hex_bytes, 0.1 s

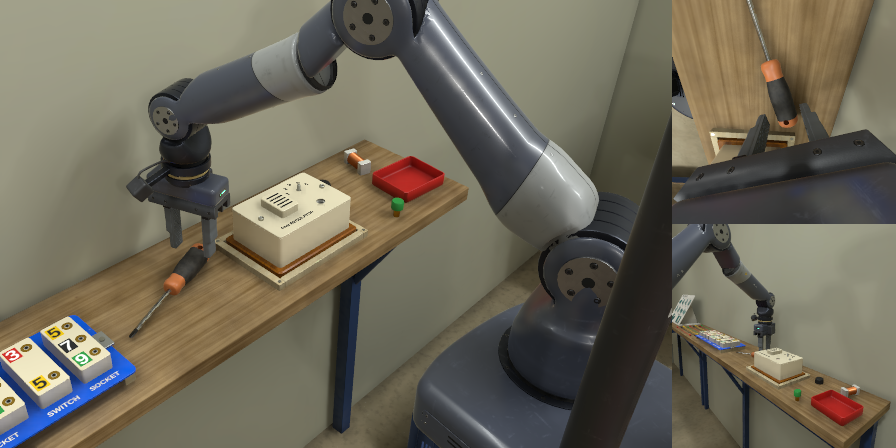R -190 669 896, 0 100 0, -93 0 37, 47. Base. Camera 720, 2 57 82, 100 -4 0

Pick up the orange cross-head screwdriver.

7F5801882800800800936800800800
